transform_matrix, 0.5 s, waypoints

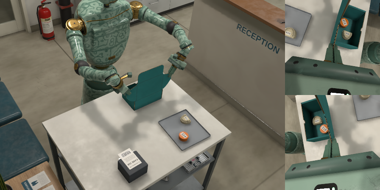R 642 -182 186, 2 57 -82, 100 -3 0, 2. L 645 126 184, 3 -58 -82, -100 -5 0, 2. Base. Camera 1746 -956 1466, -56 45 -69, 58 81 5
right matrix: 0.024 1.000 0.015 0.642 0.821 -0.028 0.570 -0.182 0.570 -0.001 -0.821 0.186; gripper: 0.002
left matrix: 0.038 -0.999 0.029 0.645 -0.817 -0.048 -0.575 0.126 0.576 -0.002 -0.818 0.184; gripper: 0.002
base: 0.000 0.000 0.000

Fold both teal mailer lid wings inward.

right matrix: 0.285 0.940 0.188 0.624 0.770 -0.341 0.539 -0.177 0.571 -0.009 -0.821 0.185; gripper: 0.000
left matrix: 0.298 -0.931 0.209 0.627 -0.763 -0.364 -0.534 0.122 0.574 0.000 -0.819 0.184; gripper: 0.000
